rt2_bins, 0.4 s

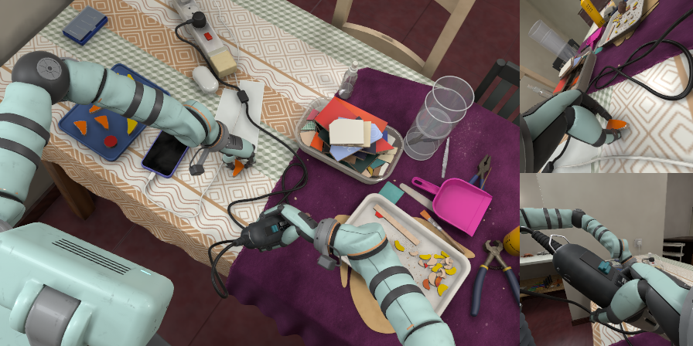R 446 -23 153, -67 48 -56, 46 87 20, 14, tips 9 14 106, 16 45 102, 4 35 93. L 588 137 12, -1 0 -100, -73 68 1, 9, tips 13 -25 105, 13 -57 106, 5 -37 56. Base. Camera 126 -202 1155, 38 23 -90, 63 -77 7

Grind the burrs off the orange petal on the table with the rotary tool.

0 128 128 128 128 128 128 254 128 128 128 128 128 128 128 128 128 126 124 128 128 128 32 255 128 128 128 128 128 128 128 128 128 128 128 128
